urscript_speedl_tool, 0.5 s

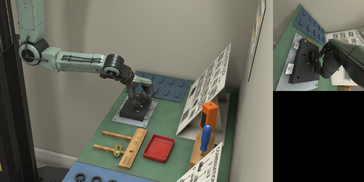R 59 850 1293, 24 96 -17, 67 -3 74, 6, tips 22 38 129, 24 74 130, 8 52 89, -13 48 79. Base. Camera 899, 2 52 86, 100 -4 0

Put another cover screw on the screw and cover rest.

speedl(in_tool([0.006, 0.000, 0.018, 0.00, 0.00, 0.00]), a=5)
rq_move(243)
set_thumb([0.000, 0.002, 0.000])
set_index([0.000, -0.002, 0.000])
set_middle([0.000, 0.000, 0.000])
set_ring([0.000, 0.000, 0.000])
set_base([0.000, 0.000, 0.000])
